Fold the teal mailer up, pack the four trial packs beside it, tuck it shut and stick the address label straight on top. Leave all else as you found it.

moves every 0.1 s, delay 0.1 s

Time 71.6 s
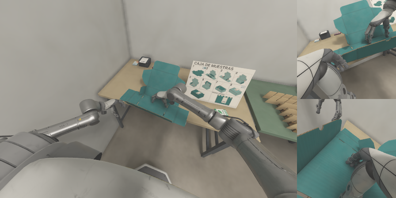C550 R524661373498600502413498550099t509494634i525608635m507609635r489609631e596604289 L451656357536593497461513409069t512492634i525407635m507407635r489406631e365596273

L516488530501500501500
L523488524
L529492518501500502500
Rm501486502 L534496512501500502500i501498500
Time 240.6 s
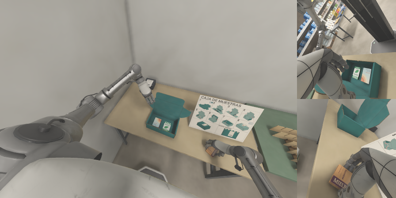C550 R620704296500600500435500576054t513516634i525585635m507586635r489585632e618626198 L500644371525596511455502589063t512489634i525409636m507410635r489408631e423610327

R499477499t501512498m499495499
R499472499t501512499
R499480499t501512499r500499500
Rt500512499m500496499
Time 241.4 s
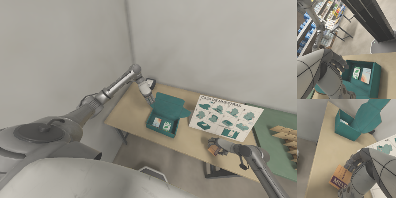C550 R620695296500600500435500576054t513515634i525585635m506585635r489585631e621624196 L500644371525596511455502589063t512489634i525409636m507410635r489408631e423610327

R491491503500499500500t500512499
R476477509500497500500t500512499
R464469515500494500500t500512499e498504511 L499499499
R458471518500493500500t500512499
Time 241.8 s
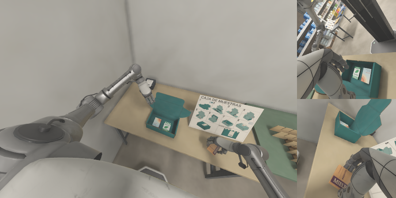C550 R614689299500600500433500574054t513515634i525585635m506585635r489585631e620624197 L500644371525596511455502589063t512489634i525409636m507410635r489408631e422610327

R455478521500492500500t500512499
R453485523500491500500t500512499
R452491524500490501500t500512499
R453493524500489501500t500512498
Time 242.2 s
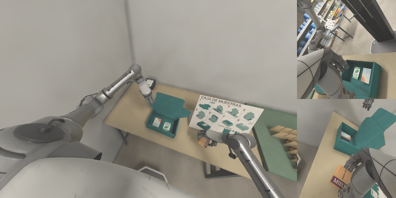C550 R595681308501600500424501565054t513515634i525585635m506585635r489585631e618628208 L500644370525596511455502589063t512489634i525409636m507410635r489408631e423610327

R452493525500490501500t500512498e486511539
R453494526500490500500t500512498e483511540
R453495527500491500500t500512499
R454497528501492500500t500512499
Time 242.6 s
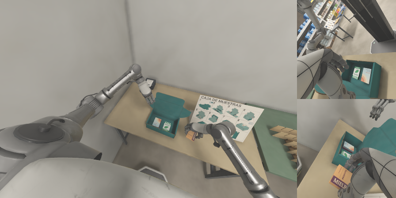C550 R573678320501600499414501552054t513515634i525585635m506585635r489585631e612632225 L500644370525596511455502589063t512489634i525409636m507410635r489408631e423610327

R455498529501493501500t500512499
R456499530501493501500t500512499
R456500530500494500500t500512499
R456501529500495500500t499512499
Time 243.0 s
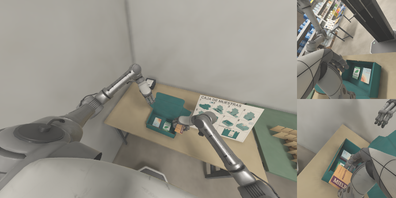C550 R556679332500600500410500543054t513515634i525585635m506585635r489585631e603633243 L500644370525596511455502589063t512489634i525409636m507410635r489408631e423610326

R462510525501497500500t499512499
R473527517501498500500t499512499e472504519
R485538509t499512498
R495540502t499512498
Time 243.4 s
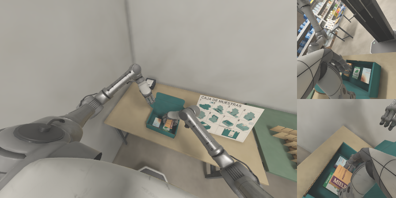C550 R542686341500600499408501539054t513515634i525585635m506585635r489585631e592634252 L501644370525596511455502589063t512489634i525409636m507410635r489408631e423610326

R501534498t499512498
R502526497t499512499
R501516498t500506500i500497500m500498500
Rt500500501i500499500m500499500r500499500
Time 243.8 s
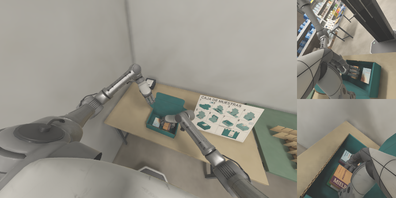C550 R541700342500600499408501539054t513515634i525585635m506585635r489585631e589635253 L500644370525596511455502589063t512489634i525409636m507410635r489408631e423610326

Rt500499500i500501500m500501500r500501500
Ri500501500m500501500
Rt500500499i500502500m500502500r500502500
Rr500502500
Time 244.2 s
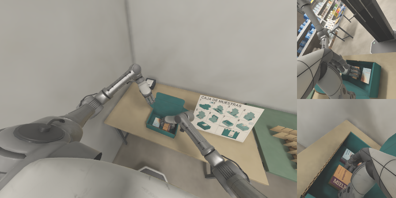C550 R541701342500600500408500539057t512513634i525586635m506586636r489585631e589635252 L500644370525596511455502589063t512489634i525409636m507410635r489408631e423610326

Rt499496500i500505500m500505500r500506500
Ri500505500m500506500r500506500
Rr500505500
Rt500499500m500502500
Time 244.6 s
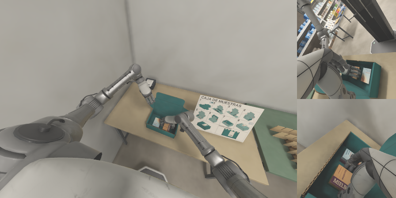C550 R541701342500600500408500539066t512510634i525591635m506591636r489591631e589635252 L500644370525596511455502589063t512489634i525409636m507410635r489408631e423610326

hold
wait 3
R500496499
R500491499
R501478499
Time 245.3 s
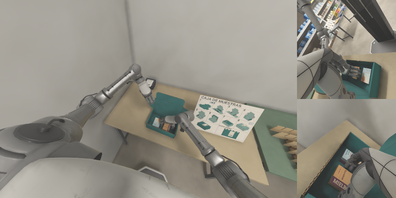C550 R541699342500600500408501539067t512509634i525592635m506592636r489593631e590635252 L500644370525596511455502589063t512489634i525409636m507410635r489408631e423610326

R500462499
R503452498501498500500
R508450498502495500500
R514454497503491501500t500502500i500499500m500498500r500499500
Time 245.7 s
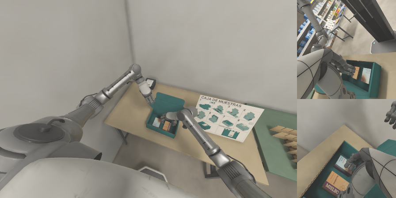C550 R543681342501600502407500536067t512509634i525592635m506592636r489593631e596632252 L500644370525596511455502589063t512489634i525409636m507410635r489408631e423610326

R520461497505487501500
R524466497506484500500m500499500e525484507
R526468497506483500500
R525469498506484500500
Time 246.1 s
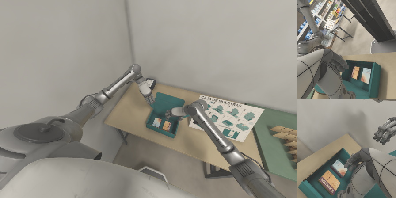C550 R552666341499599511401497516064t512511634i525591635m506591636r489592631e607626254 L500644370525596511455502589063t512489634i525409636m507410635r489408631e423610326

R525469497506484501500
R525469497506483501500
R526469497506483500500
R525470498506484500500
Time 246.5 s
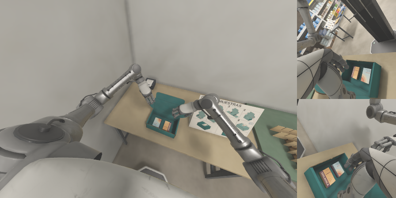C550 R562653341495598520400497491064t512511634i525591635m506591636r489592631e617618255 L500644370525596511455502589063t512489634i525409636m507410635r489408631e423610326

R525470498506484500500
R520476498504487500500
R510487498502493500500
hold
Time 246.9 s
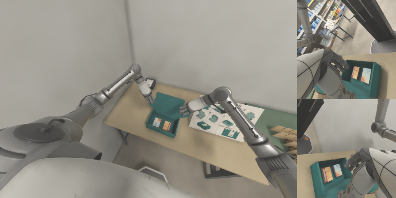C550 R569644340491596525403498474064t512511634i525591635m506591636r489592631e623611256 L500644370525596511455502589063t512489634i525409636m507410635r489408631e422610326

hold
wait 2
R501500499
R502500498
hold
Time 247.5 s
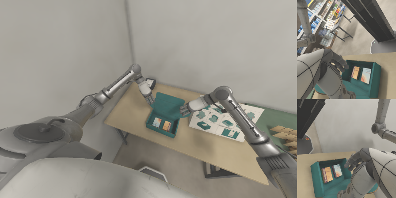C550 R570644340491596525403498474064t512511634i525591635m506591636r489592631e623611256 L500644370525596511455502589063t512489634i525409636m507410635r489408631e422610326

hold
hold
R505505518 L510504515
R509510533 L518510529
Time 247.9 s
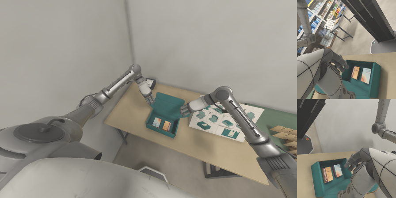C550 R570644341491596525403498474064t512511634i525591635m506591636r489592631e622610259 L501644371525596511455502589063t512489634i525409636m507410635r489408631e425610328

R507516528 L516515526500501500500
R503519513 L509519512
R499520502 L503519501
R498519497 L500519497
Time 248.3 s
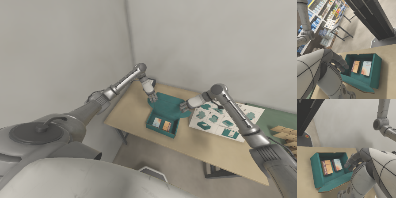C550 R572651350491597524404497474064t512511634i525591635m506591636r489592631e618610262 L506652379525596509456503590063t512489634i525409636m507410635r489408631e432608329

R499521498 L499521498
R500521501 L500521500
R501514502 L501514501
hold
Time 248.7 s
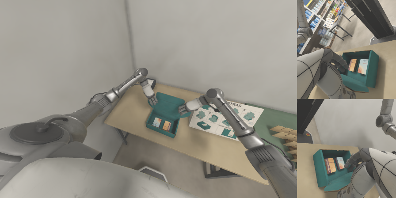C550 R572661351491596525404498474064t512511634i525591635m506591636r489592631e616613263 L507661380525596510455502589063t512489634i525409636m507410635r489408631e435610329

R500499498
R499498497
hold
hold
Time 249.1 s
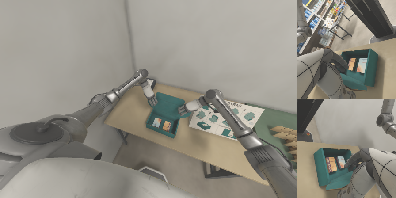C550 R572661351491596525403498474064t512511634i525591635m506591636r489592631e616613263 L507661380525596510455502589063t512489634i525409636m507410635r489408631e435611329

R499499500500504500500 L501500499500495500500
R498499500500508500500 L502499497501491500500
R497499498501510500500 L502499496501489500500
R497499498501511499500 L501499495501489499500
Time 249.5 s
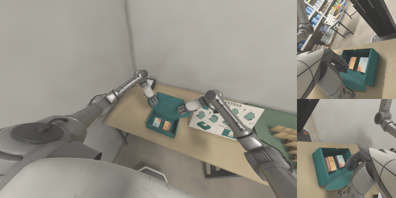C550 R572661351493596525402498481064t512511634i525591635m506591636r489592631e616615260 L507661379524596513448501585063t512489634i525409636m507410635r489408631e432613326

R496499496501513499500 L501499493501487499500
R494500494501515499500 L500499492501484500500
R493499494501517499500e493516483 L500499491501482500500
R492499494501518499500r500499500 L501499490501482500500
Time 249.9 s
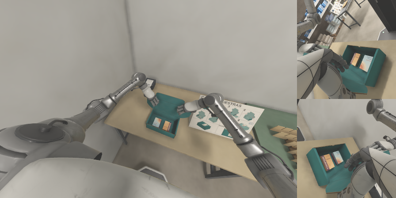C550 R570661350500596527400500501064t512511634i525591635m506591636r489592631e615620254 L507661377521596519431501572064t512489634i525409636m507410635r489408631e427618320

R492499494501518499500 L502499490501483500500r499501500
R491499495501517499500r499499500 L503499490501483500500t500499500
R490500496500517499500 L504499489500482501500
R489499496500518500500 L505499489500482500500
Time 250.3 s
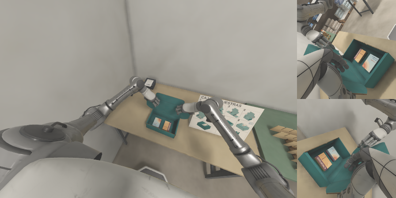C550 R568661348508596527404501527065t512510634i525591635m506591636r489590631e611626248 L508661374514596524415499552064t512490634i525409636m507410635r489410631e424624313

R489498497501518501500 L506498490500482499500t500498500
R488497498502517502500t500502501r499502500 L506497490500483497500
R488497498503517503500 L508497489499483495500r499498500
R487497499504516505500r498503500 L509498489499483494500t500497500r499497500e510517475
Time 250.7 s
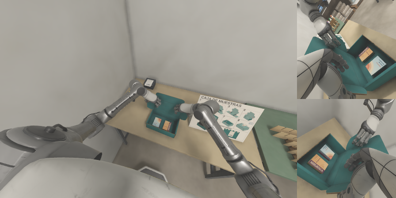C550 R563660348512596525414498550065t512510634i525591635m506591636r489589631e603633243 L510660370510596526404502529065t512490634i525409636m507410635r489411631e424630304

R485497500505516505500t500501500i500499500m500499500r499502500 L511497489499484494500e513518474
R484497501505515505500t500505499i500497500m500498499r500497500 L513496489500485493500
R482497503506512506500t500511499i500494500m500496499r500496500 L515496489500487492500r500497500
R484497504507508505500t501515499i500493500 L514497491501492492500
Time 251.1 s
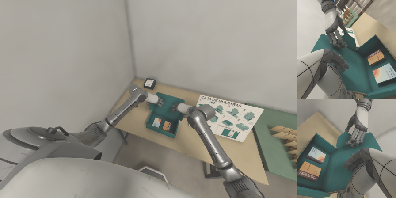C550 R557659348510595528427488568062t512511634i525589635m506589635r489588631e592639238 L515659366513595527401512506064t512490634i525409636m507410635r488409631e429638293

R497499500502499500500t500509500i500497500 L503499497501502498500t501497500
R511501495497489495500t499495500i500505500m500503501r500505500e522489508 L490502505501511506500
R518503495495483493500t498490500e534482512 L484503510501516509500t501496500r499500500
R518503496495482494500t498490499i500505500e535480514 L485503510501518507500r500502500
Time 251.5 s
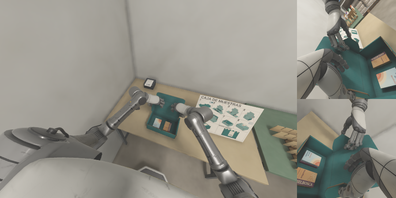C550 R558659348510595530423488563057t513515634i525587635m506589635r488589631e597637240 L515659367514595528401511512063t512489634i525409636m507410635r488407631e426634299

R516502496496481495500m500501500e533480515 L488502508501519506500
R513501497497480496500t500499500 L490500507502519505500
R512500498498480496500t500502500 L491499507502519504500t500501500
R512500498498482496500t500503501 L492500506501517504500t500502500
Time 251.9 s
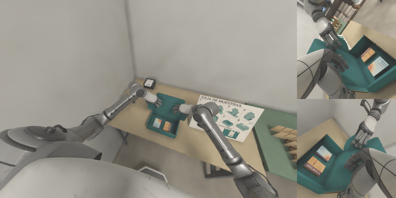C550 R564660347510596528408497540066t512508634i525590635m506591636r488591631e609628245 L509660370513595527408502539061t513486634i525409636m507410635r488409631e422626309

R508500499499489498500 L494500504500511502500t500503500
R503500499
R500499498499499500500t500501500
R500499498 L500499498
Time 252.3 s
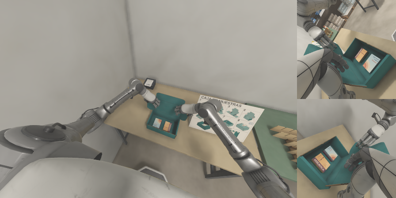C550 R566661347508596528404500528064t512511634i525590635m506591636r488591631e613625247 L508661372515596525414500551063t512489634i525409636m507410635r488409631e422624312

R500499499500500500500
hold
hold
hold
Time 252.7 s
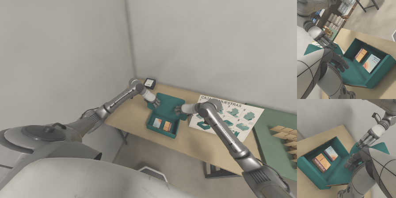C550 R566661347509596528404501527063t512511634i525590635m506591636r488591631e613625247 L508661372515596525414500551063t512489634i525409636m507410635r488409631e422624312

L500499499
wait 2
R501476498 L500476498t499503500i500497500m500496500r500497500
R500455495t500501500i500498500m500498500r500498500 L499452496t499507500i500493500m500493500r500493500e498488513
R494453487t501504500i500495500m500495500r500495500 L498441496t498510500i500490500m500490500r500490500e498484516
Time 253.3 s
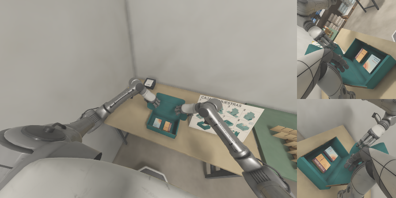C550 R566654347509596528404501527063t512511634i525590635m506591636r488591631e615622248 L508654372515596525414500551066t512490634i525408636m507408635r488407631e421621314

R486465477t501507500i500492500m500491500r500491500 L497442496t498511500i500490500m500489500r500489500e499483518
R476481467t502510500i500495500m500495500r500494500 L497442497t498511500i500490500m500489500r500489500e499481520
R471496462499501500500t501504500i500495500m500495500r500495500 L498447498499498498500t499509500i500493500m500490500r500491500e501483518
R473507471499507502500t501503500i500495500m500496500r500496500 L503464501497493494500i500494500
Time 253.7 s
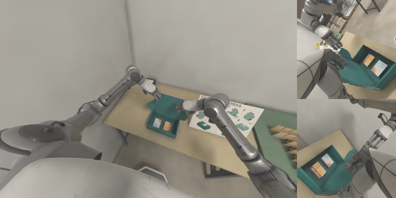C550 R559643336509596528404501528048t513519634i525583635m506583636r488583631e615625244 L507630371515595526414500550094t510504634i525394636m507394636r488393632e420615321

R480512485498513504500t500502500i500498500m500498500 L508481503496488489500
R486515497497517505500t501515497i499492499m500496499 L511494504495486487500
R490515504497518505500t500502500i500499500m500499500e471519492 L511498505496486487500
R492514506498518504500t500506499i500495499m500497499 L511499504496486487500
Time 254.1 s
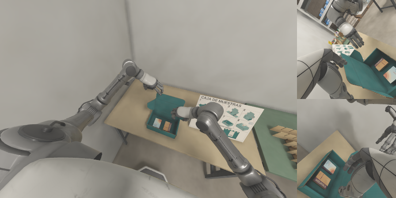C550 R552648331508597523411497546035t515527633i524577635m506579635r488580631e605633238 L511623372525594523408516535102t509508634i525390636m507390636r488390631e422620317

R493514506498518504500t499494501i501503500m500500501 L512499503496486487500
R493514506498519504500 L512499503496486487500
R493515506498519504500 L512500503497486486500
R493515506498518504500 L512500503497486486500
